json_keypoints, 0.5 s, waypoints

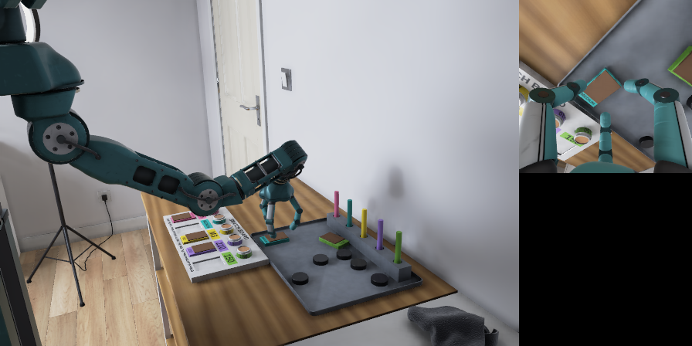R 594 147 50, 0 0 -100, 31 -95 0, 66, tips 0 -41 153, 35 20 153, -36 21 152. Base. Camera 170 -941 618, 31 89 -32, 94 -34 -6
{"arm": {"points": [594.1, 146.7, 170.3, 581.3, 187.5, 50.3, 607.6, 106.1, 50.3], "thumb": [0.0, -41.1, 152.7], "index": [35.4, 20.4, 152.5], "middle": [-35.7, 20.6, 152.4]}, "base": [0.0, 0.0, 0.000]}

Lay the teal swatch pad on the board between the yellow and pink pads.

{"arm": {"points": [595.2, 148.0, 140.3, 582.3, 188.8, 20.3, 608.7, 107.3, 20.3], "thumb": [0.0, -41.3, 152.8], "index": [35.7, 20.5, 152.5], "middle": [-36.0, 20.6, 152.4]}, "base": [0.1, 0.0, 0.000]}
